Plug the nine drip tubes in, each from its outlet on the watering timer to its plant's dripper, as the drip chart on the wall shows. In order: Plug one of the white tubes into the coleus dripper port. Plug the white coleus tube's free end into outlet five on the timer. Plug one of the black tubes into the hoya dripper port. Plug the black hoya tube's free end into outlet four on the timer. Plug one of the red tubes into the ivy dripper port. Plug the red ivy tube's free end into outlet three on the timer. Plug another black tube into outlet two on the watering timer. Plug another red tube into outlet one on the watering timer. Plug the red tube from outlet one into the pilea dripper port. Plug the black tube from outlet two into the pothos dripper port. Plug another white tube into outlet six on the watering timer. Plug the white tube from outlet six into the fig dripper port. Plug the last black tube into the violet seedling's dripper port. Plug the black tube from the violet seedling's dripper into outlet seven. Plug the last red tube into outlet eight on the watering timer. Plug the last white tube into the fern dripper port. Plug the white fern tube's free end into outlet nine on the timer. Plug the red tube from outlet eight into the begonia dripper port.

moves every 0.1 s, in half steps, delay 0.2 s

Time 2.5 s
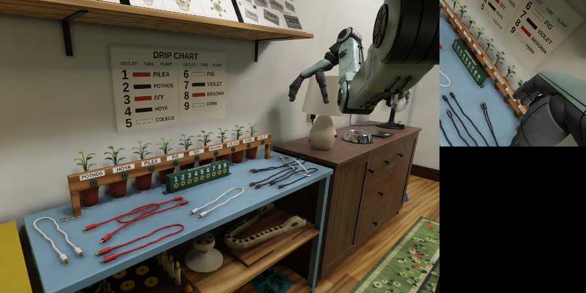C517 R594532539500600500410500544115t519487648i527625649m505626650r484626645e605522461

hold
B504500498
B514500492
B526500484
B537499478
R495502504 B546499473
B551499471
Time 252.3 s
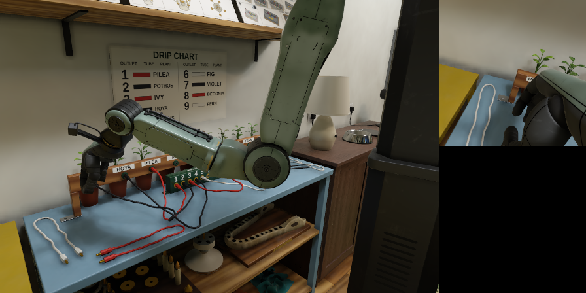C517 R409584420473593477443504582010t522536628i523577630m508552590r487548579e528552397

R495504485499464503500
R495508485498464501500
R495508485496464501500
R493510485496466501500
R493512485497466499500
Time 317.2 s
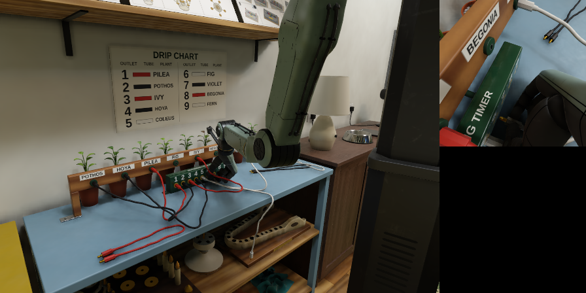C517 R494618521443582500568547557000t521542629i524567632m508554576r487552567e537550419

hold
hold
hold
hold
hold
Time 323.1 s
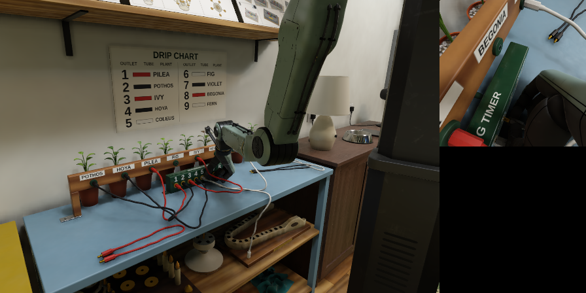C517 R492618523442581501567547557000t518543628i525568632m508554576r487552568e536550421

hold
R494500502
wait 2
R495498504
R493494504
R493492504
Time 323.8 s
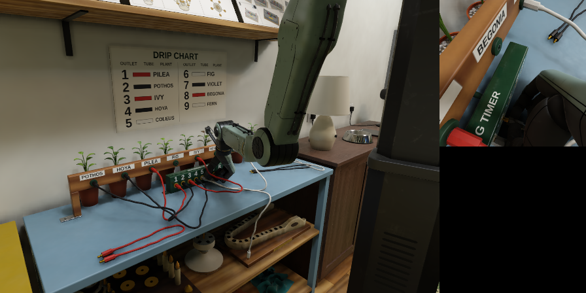C517 R492618522442582501567547557000t519543628i525567632m508554576r487552568e536550421

R493490504
hold
hold
hold
R494494506494494496500
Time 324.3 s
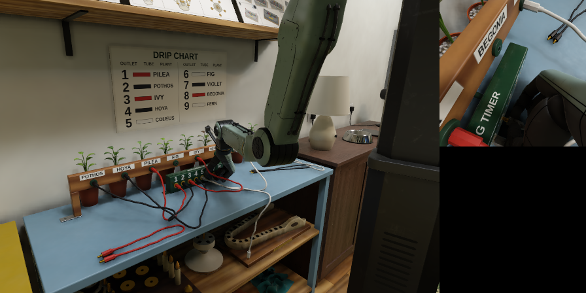C517 R492617522442582501568547557000t519543628i525568632m508554576r487552568e536550420

R496494508488490489500
R496494508488490489500
R496496506491492490500
R497498505494496494500
R497498503
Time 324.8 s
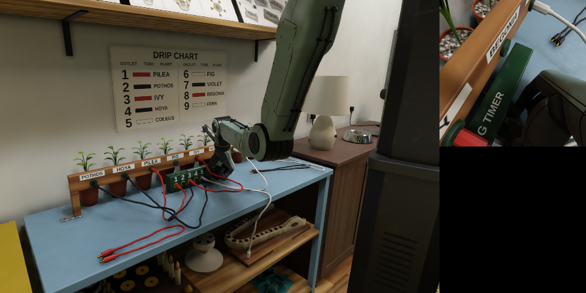C517 R492617522449585490567547557000t519543628i525568632m508554576r487552568e534548427

hold
hold
R493498504
R489498506
R487496506
R484496509
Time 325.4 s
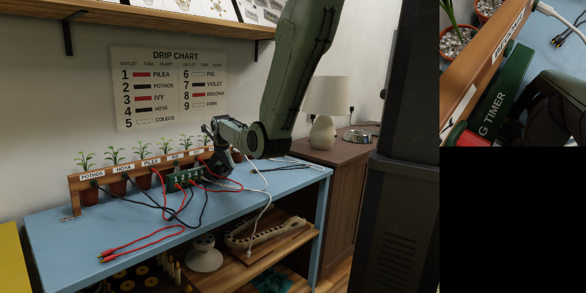C517 R492617522450586489568547557000t519543628i525568632m508554576r487552568e533547428

R482496510
R482496510
R482496510
hold
hold
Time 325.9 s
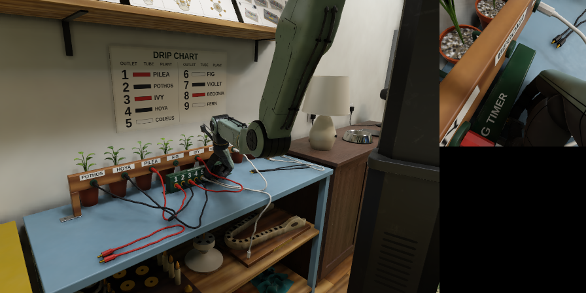C517 R492616523450586489568547556000t518544628i525568632m508554576r487552568e533547428

R480496511500504500500
R480496511500510500500
hold
hold
R486498509
R491498505
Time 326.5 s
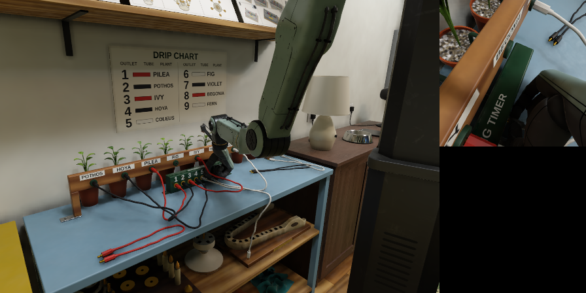C517 R492616523449586491571547552000t518544628i525568632m508554576r486552568e532547429

R496498501
R497500499
R497500499
hold
hold
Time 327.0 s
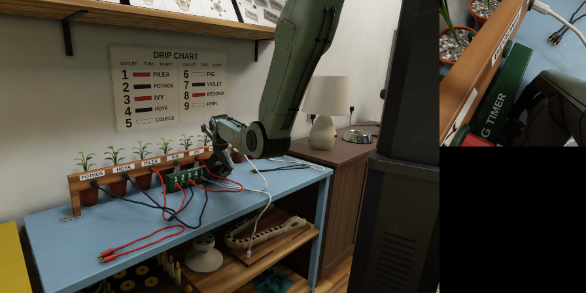C517 R492616523449586491570547553000t519544628i525568632m508554576r487552568e533547428

R497500499
R499500496
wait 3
R497500499
Rt504512493i502488491m500499504r500499503
Rt503500499i500500497m500499507r500497508
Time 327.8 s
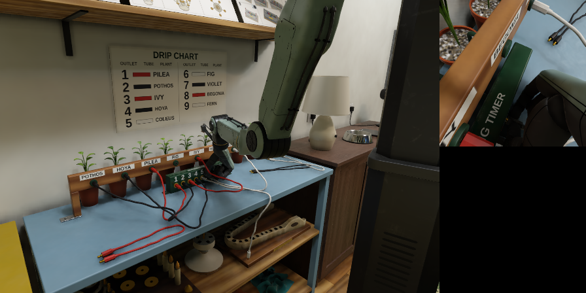C517 R492616522449586491570547553000t520543629i525568632m508554576r487552568e533547427

Rt502493502i499509499m500499511r500498507
Rt502491502i499509500m500499509r500499507
Rt502491501i499509500r500499506
Rt501494499i499503500m500500503
R500500500502502499500m500500502
